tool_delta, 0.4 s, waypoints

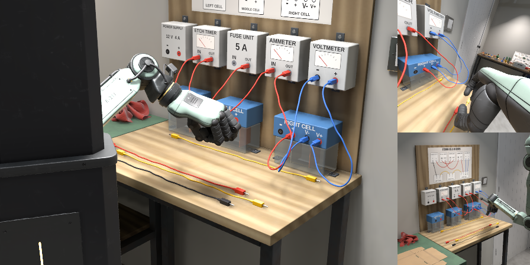R 51 457 1245, 32 91 26, 86 -16 -49, 13, tips 22 34 128, 23 79 131, 8 52 90, -13 48 80. Base. Camera 592, 0 33 94, 100 0 0

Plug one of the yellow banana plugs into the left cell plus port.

R527356501515493469500t500500500i500500500m500500500r500500500 B500500500
